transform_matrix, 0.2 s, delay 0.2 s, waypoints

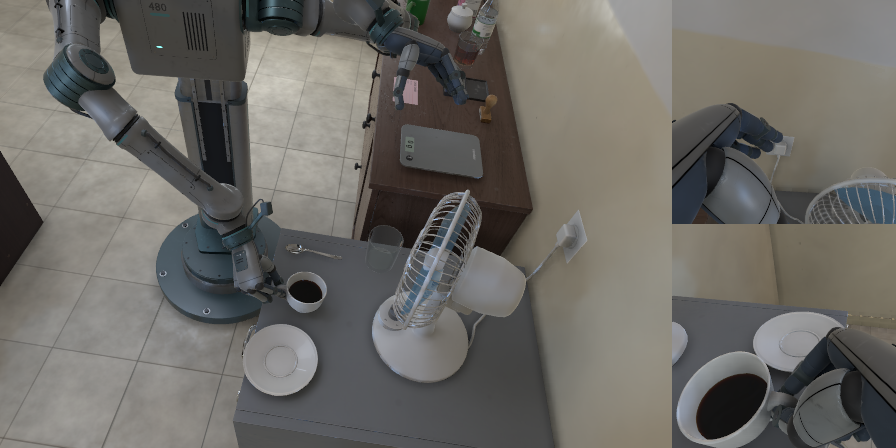R 563 241 48, 4 68 -74, 99 -10 -4, 0, tips 13 45 120, 17 53 120, 6 37 80, -8 28 65, -17 31 56. L 405 486 448, 75 17 -64, 13 -99 -12, 93, tips 15 10 122, 21 -103 119, 4 -105 123, -13 -106 119, -28 -102 98. Camera 1077 251 922, -63 10 -77, 3 99 11
right matrix: 0.104 0.994 0.041 0.563 0.730 -0.104 0.675 0.241 0.675 -0.040 -0.736 0.048; gripper: 0.000; thumb: 0.013 0.045 0.120; index: 0.017 0.053 0.120; middle: 0.006 0.037 0.080; ring: -0.008 0.028 0.065; little: -0.017 0.031 0.056
left matrix: 0.647 0.125 0.752 0.405 -0.007 -0.985 0.170 0.486 0.762 -0.116 -0.637 0.448; gripper: 0.093; thumb: 0.015 0.010 0.122; index: 0.021 -0.103 0.119; middle: 0.004 -0.105 0.123; ring: -0.013 -0.106 0.119; little: -0.028 -0.102 0.098

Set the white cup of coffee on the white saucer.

right matrix: 0.118 0.992 0.049 0.563 0.612 -0.112 0.783 0.239 0.782 -0.063 -0.620 0.056; thumb: 0.018 0.065 0.111; index: 0.020 0.036 0.113; middle: 0.007 0.036 0.075; ring: -0.008 0.029 0.063; little: -0.016 0.031 0.057
left matrix: 0.647 0.126 0.752 0.404 -0.007 -0.985 0.171 0.486 0.762 -0.116 -0.637 0.448
